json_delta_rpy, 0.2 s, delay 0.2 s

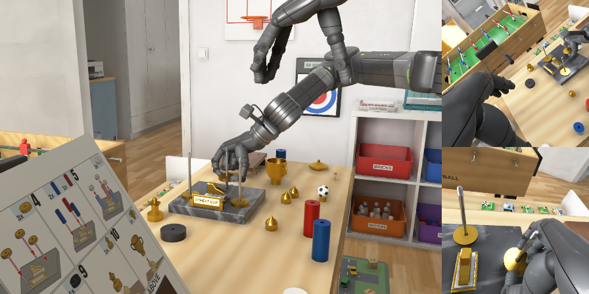R 541 -342 793, 28 22 -94, 64 -77 1, 21, tips 17 22 107, 17 71 108, 6 45 64, -10 42 58, -22 41 52. L 449 25 1080, -9 -11 -99, -82 58 1, 96, tips 15 12 123, 21 -106 124, 4 -106 125, -13 -107 122, -28 -104 102. Base. Camera 596 604 1125, -4 -97 -25, -100 5 0

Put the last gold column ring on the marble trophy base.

{"right": {"position": {"x": -0.6, "y": 0.1, "z": -4.6}, "grip": 0.06}}
